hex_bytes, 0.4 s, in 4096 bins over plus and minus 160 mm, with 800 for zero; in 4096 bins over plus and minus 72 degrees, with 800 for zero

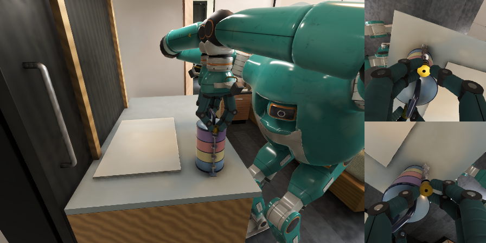R 82 212 551, 0 100 0, 66 0 75, 11, tips 0 -15 145, 12 15 146, -12 11 145. L 86 210 439, 0 100 -1, -94 0 -34, 11, tips 0 15 144, 12 -11 145, -12 -15 146. Base. Camera 1077, -1 41 91, 100 2 0

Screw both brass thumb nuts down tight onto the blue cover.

80A7F6801800808BC2FFF8008008008007F37FF8008008007EF7FE803800800BC1FFF8007F17FE800800800800800800800800800
